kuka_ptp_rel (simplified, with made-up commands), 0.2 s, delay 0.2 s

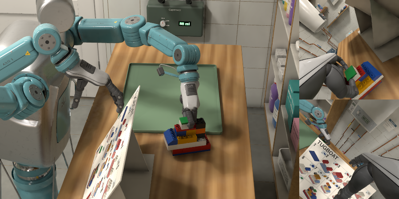R joints 52 124 5 114 123 -81 22, 370 -392 320, 0 0 -100, 100 0 0, 96, tips 15 -12 123, 21 106 124, 4 106 125. L joints 115 -9 -95 44 117 -58 -25, 605 -148 98, -1 -1 -100, -28 96 0, 18, tips 17 -24 107, 18 -69 108, 6 -45 63. Torso joints 170. Base. Camera 620 -1457 1036, -9 84 -54, 100 10 -1

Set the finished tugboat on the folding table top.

L: PTP_REL {A1 1.94, A2 -0.70, A3 1.85, A4 -2.27, A5 0.42, A6 -2.96, A7 -0.44}
L: GRIP(26.5)
L: SET_thumb({thumb_x -0.5, thumb_y 1.0, thumb_z -0.5})
L: SET_index({index_x -0.5, index_y -2.1, index_z -0.5})
L: SET_middle({middle_x 0.0, middle_y 1.6, middle_z 5.8})
